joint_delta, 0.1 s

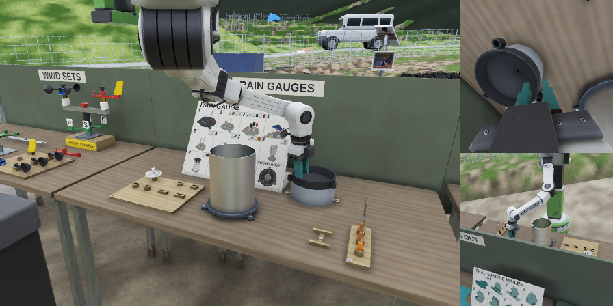R joints -23 72 102 63 -75 -62 70, 907 -149 115, 16 -8 -98, -89 42 -18, 26. Torso joints 541. Base. Camera -149 -286 548, 88 35 -33, 37 -93 0

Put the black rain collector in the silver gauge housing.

R501498500498501501500500 B500500500
